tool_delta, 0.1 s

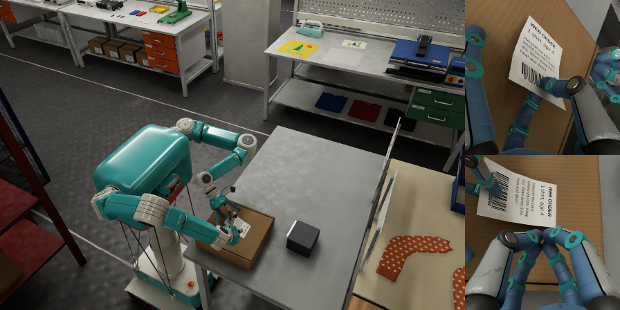R -17 1202 854, 29 74 60, 41 47 -78, 4, tips 0 -8 123, 9 0 124, 0 9 123, -10 0 123. L -46 1218 946, 52 70 -48, 63 -70 -34, 0, tips 0 6 121, 76 0 122, 0 -3 122, -83 0 119. Base. Camera 2131, -2 66 75, 100 3 0

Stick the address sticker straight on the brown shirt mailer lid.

R509493525500500500501i500500500m500500500r501500500 L500488504t500487491i501500500m500512493r498500498 B500500500
